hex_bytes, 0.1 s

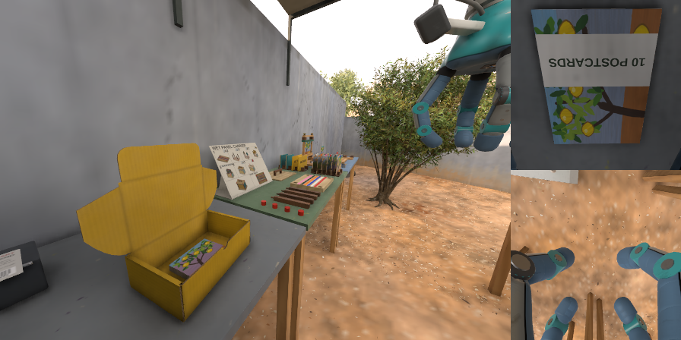R 251 5 199, -1 100 1, 61 0 79, 50, tips 0 -32 123, 31 0 123, 0 32 123, -32 0 123. L -668 272 157, 1 100 0, 100 0 7, 126, tips 0 100 104, 100 0 105, 0 -101 104, -100 0 104. Base. Head 0 12. Camera 326, 0 21 98, 100 0 0

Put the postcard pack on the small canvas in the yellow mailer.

8008008008008008009AD800800800800800800800800800800800800803800838800800800000800800800800800800800800800800800800800800800800800
